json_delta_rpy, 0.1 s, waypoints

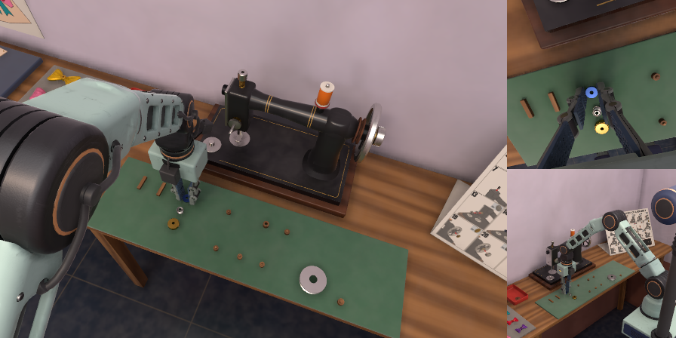R 583 43 29, 0 0 -100, -2 -100 0, 20. Base. Camera 244 -183 750, 53 12 -84, 31 -95 6

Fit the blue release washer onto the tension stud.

{"arm": {"position": {"x": 2.9, "y": -1.4, "z": 19.8}, "rotation": {"roll": 0.7, "pitch": -4.7, "yaw": 0.6}, "grip": 0.00}}
